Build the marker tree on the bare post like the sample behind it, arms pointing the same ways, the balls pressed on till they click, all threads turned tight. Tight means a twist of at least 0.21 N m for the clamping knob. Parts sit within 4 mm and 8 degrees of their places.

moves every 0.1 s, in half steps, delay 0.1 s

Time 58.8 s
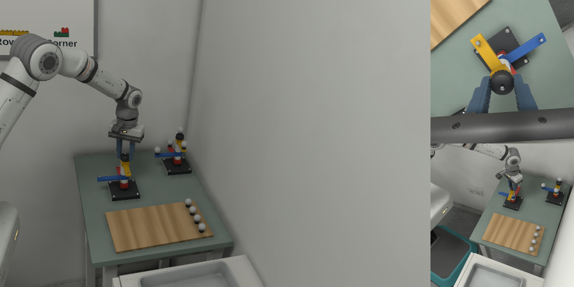C530 R449709568500600500403500522031e404602502

R500498500500618498500
R500498500500618498500
R500498500500618498500
R500498500498618498500
R498498500498618500500
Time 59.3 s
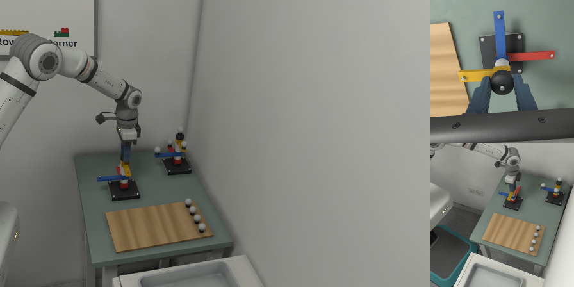C530 R449709568500600501471499596031e404602502

R498498500500618500500
R498498500500618500500
R498498500500618500500
R498498500500620500500
R498498500500620500500
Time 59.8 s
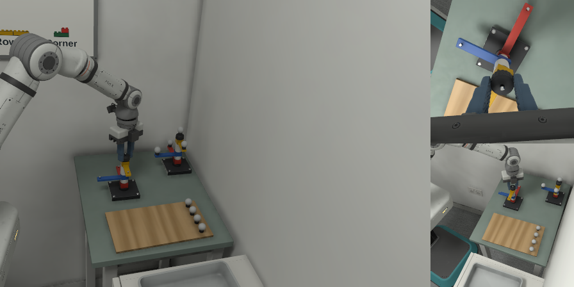C530 R449709568500600500568500573031e404602502

R500498500500618500500
R500498500500618500500
R500498500498618500500
R500498500498594500500
R500498500500550500500
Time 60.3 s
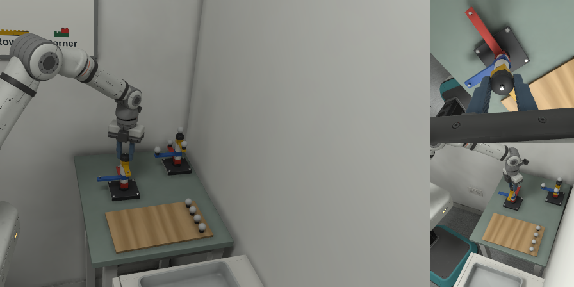C530 R449709568500600500598500478031e404602502

hold
hold
hold
R500498500500500500512
hold
hold
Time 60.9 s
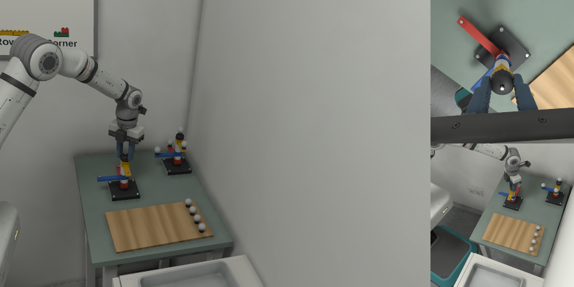C530 R449709568500600500594500466034e404603502

hold
R498500500500474500500
R498500500500430500500
R500500500500396500500
R500500500500384500500
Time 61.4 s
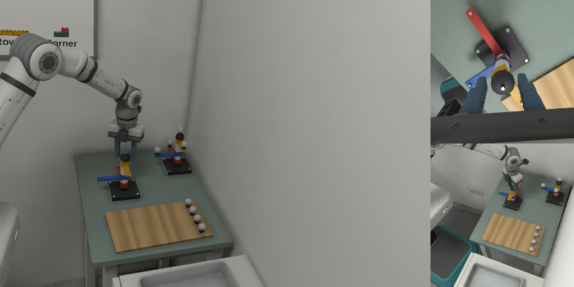C530 R449708568500600500600500497043e404602502

R500500500500382500500
R500500500500382500500
R500500500500382500500
R500500500500382502500
R500498500500382502500
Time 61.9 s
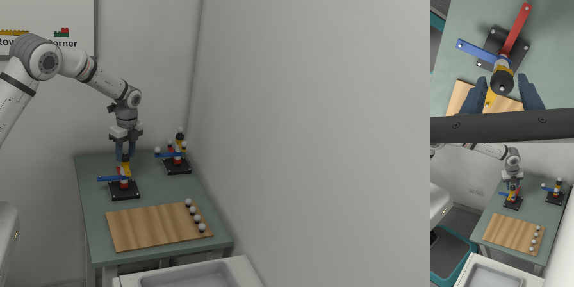C530 R449709568500600500553500585043e404602502

R500498498500382500500
R500500498500382500500
R500500500500380500500
R500500502500382500500
R500500500500382500500
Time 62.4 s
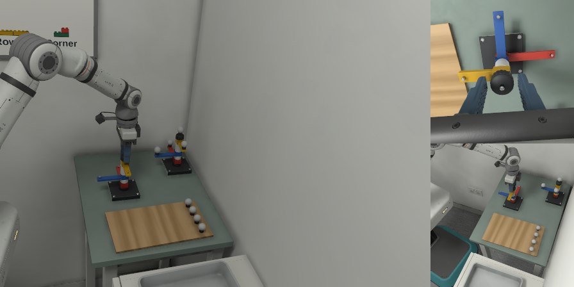C530 R449709568500600500453500588043e404602502

R498500500500382500500
R500500500500382500500
R500500500500382500500
R500500500500382500500
R500500500498382500500
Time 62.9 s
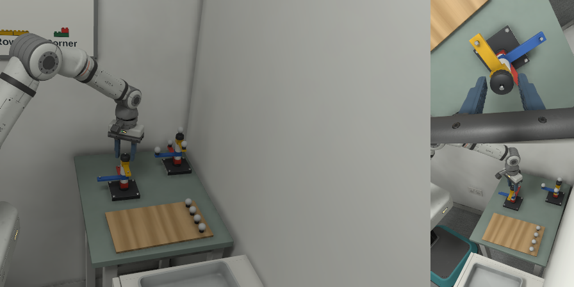C530 R449709568500600500400500503043e404602502

R500500500498382500500
R500500500500382500500
R500498498500382502500
R500498498500382500500
R500500500500382500500
